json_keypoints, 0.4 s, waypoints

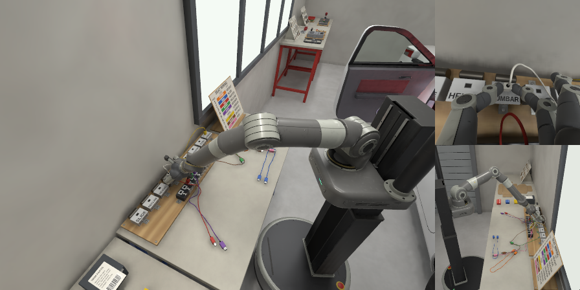R 825 -135 71, 59 -37 -72, -39 -91 14, 15, tips 0 -20 175, 30 95 176, 0 18 178, -30 94 176. Base. Camera 528 639 951, 4 -76 -65, -100 -4 -1
{"arm": {"points": [754.2, -91.0, 157.2, 832.1, -119.0, 68.6, 818.6, -150.5, 73.5], "thumb": [0.0, -20.1, 175.2], "index": [30.3, 95.2, 176.2], "middle": [0.0, 17.8, 178.0], "ring": [-30.3, 94.4, 175.9]}, "base": [0.0, 0.0, 0.000]}

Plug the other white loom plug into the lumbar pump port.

{"arm": {"points": [752.3, -88.7, 161.0, 830.4, -116.2, 72.2, 816.5, -148.7, 77.3], "thumb": [0.0, -19.7, 174.7], "index": [30.3, 97.2, 175.2], "middle": [0.0, 18.8, 177.1], "ring": [-30.3, 96.4, 174.9]}, "base": [-0.1, 0.0, 0.000]}
